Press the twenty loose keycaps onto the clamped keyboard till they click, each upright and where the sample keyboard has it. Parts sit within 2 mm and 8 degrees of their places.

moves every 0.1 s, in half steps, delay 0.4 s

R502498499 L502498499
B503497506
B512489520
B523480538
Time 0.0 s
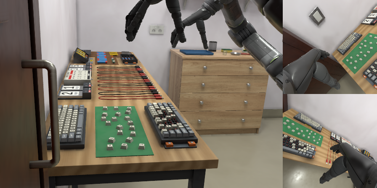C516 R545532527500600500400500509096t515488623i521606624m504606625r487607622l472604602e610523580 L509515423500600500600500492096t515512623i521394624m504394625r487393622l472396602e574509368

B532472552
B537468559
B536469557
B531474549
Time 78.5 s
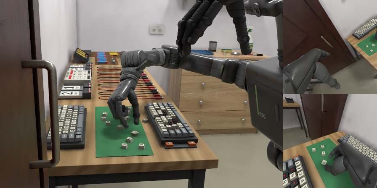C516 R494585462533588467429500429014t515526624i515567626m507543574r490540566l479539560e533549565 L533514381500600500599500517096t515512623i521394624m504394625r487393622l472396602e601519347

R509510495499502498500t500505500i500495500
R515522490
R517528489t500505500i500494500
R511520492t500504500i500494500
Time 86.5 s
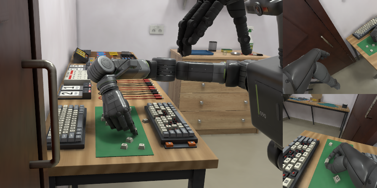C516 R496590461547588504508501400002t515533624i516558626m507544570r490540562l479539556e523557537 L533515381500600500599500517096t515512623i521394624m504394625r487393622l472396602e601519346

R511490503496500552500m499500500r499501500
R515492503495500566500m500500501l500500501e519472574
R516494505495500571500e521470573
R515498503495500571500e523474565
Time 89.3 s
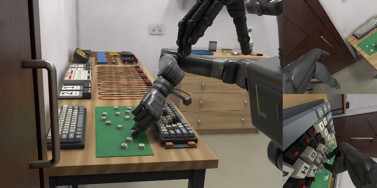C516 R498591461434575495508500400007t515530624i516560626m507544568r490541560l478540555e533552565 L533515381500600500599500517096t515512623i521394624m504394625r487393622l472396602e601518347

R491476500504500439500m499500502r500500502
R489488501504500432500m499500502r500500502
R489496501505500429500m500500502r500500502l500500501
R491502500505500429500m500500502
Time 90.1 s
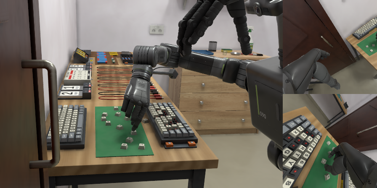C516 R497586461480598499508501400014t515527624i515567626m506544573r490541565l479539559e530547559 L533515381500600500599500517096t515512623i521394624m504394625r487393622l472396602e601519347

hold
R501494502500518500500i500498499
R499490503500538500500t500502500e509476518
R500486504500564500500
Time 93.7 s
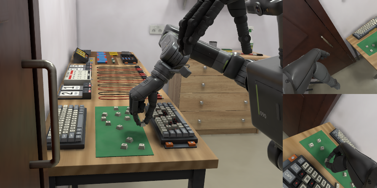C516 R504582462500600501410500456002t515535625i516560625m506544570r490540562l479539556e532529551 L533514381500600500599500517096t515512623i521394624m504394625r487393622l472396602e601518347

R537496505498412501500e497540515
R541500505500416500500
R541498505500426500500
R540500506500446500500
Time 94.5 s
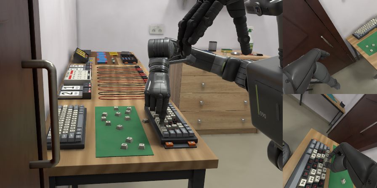C516 R519580464500600500502500400002t515536625i516560626m507544568r490540560l479540554e533542563 L533515381500600500599500517096t515512623i521394624m504394625r487393622l472396602e601519347

hold
R503504501500498500500t500503499i500497499
R503508501t501500500i500499500
Rt500499500i500501500
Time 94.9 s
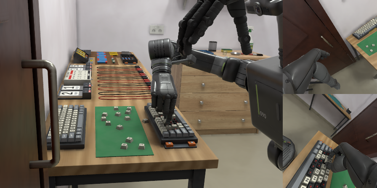C516 R522581465500600500512500401002t515536625i516560626m507544568r490540560l479540554e533544563 L533514381500600500599500517096t515512623i521394624m504394625r487393622l472396602e601518347

Rt500499500i500502500
R501500502t500498500i500503500
Rt500497500i500504500
Rt500494500i499507500m500500502r500500502l500500502
Rm500499504r500500503l500499503
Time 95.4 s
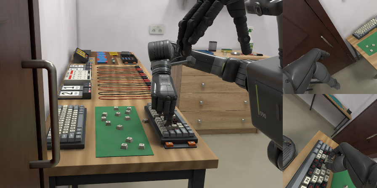C516 R522582464500600500513500401003t515534625i516560626m507544568r490540560l479540554e533545563 L533515381500600500599500517096t515512623i521394624m504394625r487393622l472396602e601518347

Rt500495500i499505500r500501503
R501494506503500501500t500497499m500499503r500500502l500499503
R499486514507500501500m500500502r500500502
R497484520512500501500t500501500i500499500m500500502r500500502
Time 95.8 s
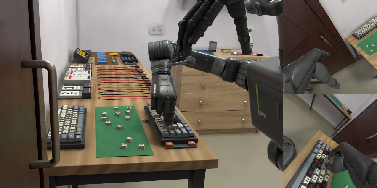C516 R522582464500600500513500401008t515531625i516564626m507544568r490540561l479540555e533545563 L533515381500600500599500517096t515512623i521394624m504394625r487393622l472396602e601518347

R495490521514500501500i500497500r500500502
R498500517513500502500
R500510509e500496500
R502520504e500500500
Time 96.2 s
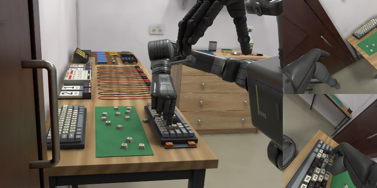C516 R522581466500600502513502401014t515526624i515568626m507543573r490541564l478539559e533544563 L533515381500600500599500517096t515512623i521394624m504394625r487393622l472396602e601519347

R501526502
R500532504
hold
R500520509i499504501
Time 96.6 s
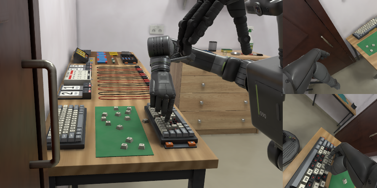C516 R521581469499600510512510401011t515528624i515565625m507543574r490540566l478539559e533541562 L533515381500600500599500517096t515512623i521394624m504394625r487393622l472396602e601519347

R500502509i499506502
R500486509i499506502
R501472506i499505502
R504468503
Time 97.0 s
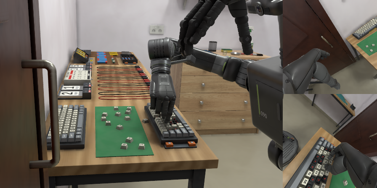C516 R521582468498600508512508401009t515528624i516561624m507543574r490540566l478539559e533542563 L533515380500600500599500517096t515512623i521394624m504394625r487393622l472396602e601519346

Ri500499500
R503492501
Ri500498499
hold
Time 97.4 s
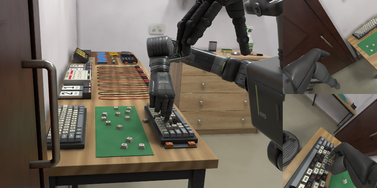C516 R521580469499600510512510401012t515528624i515567626m507543574r490540566l478539559e533541562 L532515381500600500599500517096t515512623i521394624m504394625r487393622l472396602e601519347

R499496503500502500500
R483488502497512499500
R462480505496526500500
R429482507494548501500e506484503
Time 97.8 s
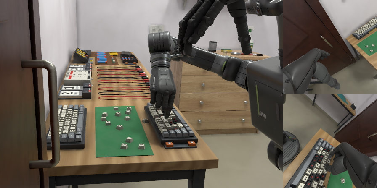C516 R521578469499599510512510401012t515528624i515566626m507543574r490540566l478539559e533540562 L533514381500600500599500517096t515512623i521394624m504394625r487393622l472396602e601519347

R402492507492564502500e507484505
R387506509490574503500e503492501
R387520509490576503500e497500495
R402536507493566504500e494500489
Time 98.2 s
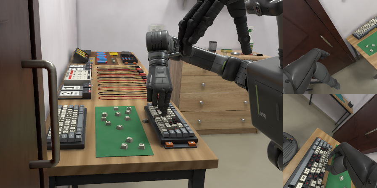C516 R517576469500600509504509400012t515528624i515565625m507543574r490540566l478539559e533539562 L533514381500600500599500517096t515512623i521394624m504394625r487393622l472396602e601519347

R423544505496552505500
R454544502497532504500
R479538502497516504500
R495522503
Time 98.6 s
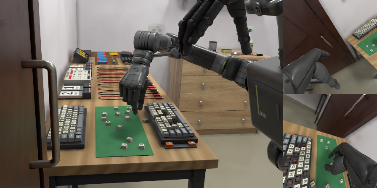C516 R496577470502600503458503409012t515528624i515565625m507543574r490540566l478539559e534537563 L533515381500600500599500517096t515512623i521394624m504394625r487393622l472396602e601519347

hold
R503500501500500500500
hold
hold
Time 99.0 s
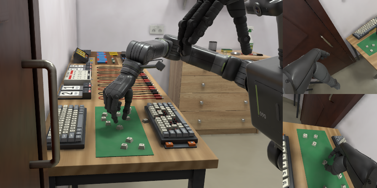C516 R485585470501600500437500423012t515528624i515565625m507543574r490540566l478539559e533539561 L533515381500600500599500517096t515512623i521394624m504394625r487393622l472396602e601519347

hold
R501514502500502500500t500503500i500497500
R501528502500504500500t500505500i501495500
R502526504t500505500i501495500
Rt500505500i501495500
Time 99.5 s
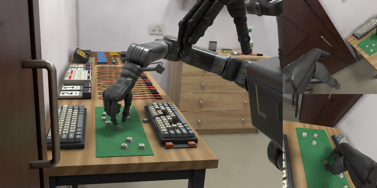C516 R485587470500600500436500423012t515528624i515565625m507543574r490540566l478539559e533540561 L533515381500600500599500517096t515512623i521394624m504394625r487393622l472396602e601519347

Rt500505500i500495500
R501500502t500505500i501494500
R501490502t500503499i500495499
R504478503t500505498i501494497m500500498r500500497l501501498
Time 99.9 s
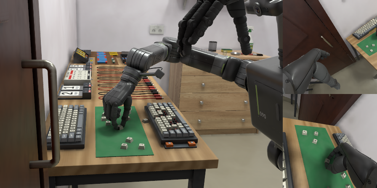C516 R485590470500600500435500424005t515532625i516561626m507543574r490540566l478539559e532541561 L533515381500600500599500517096t515512623i521394624m504394625r487393622l472396602e601519347

R517474507500498500500m500500497
R534478513500490500500t500509498i501492498m500500497r500500497l501500497
R560478522500470500500t501508498i501493499m500500497r500500497l500500498e523496538
R577470529500448500500
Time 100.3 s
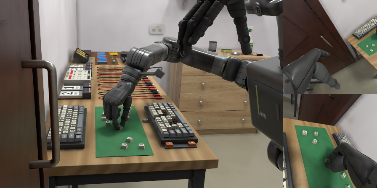C516 R485590470500600500435500424002t515534625i516559626m507543574r490540566l478539559e532541561 L533515381500600500599500517096t515512623i521394624m504394625r487393622l472396602e601519347

R589466534500426500500i501492498m500500497r499501498l500501498
R594472536500414500500
R594482536500416500500
R589492534499428498500
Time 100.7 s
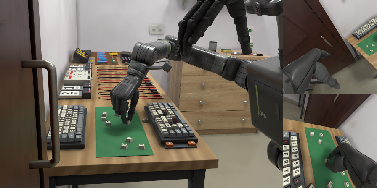C516 R493585473500600500445500416001t515535625i516559626m507543570r490540562l479540556e535540565 L533514381500600500599500517096t515512623i521394624m504394625r487393622l472396602e601518347

R573498527499452498500e514514522
R551502518499476498500e514502517
R525502509e507500510
hold
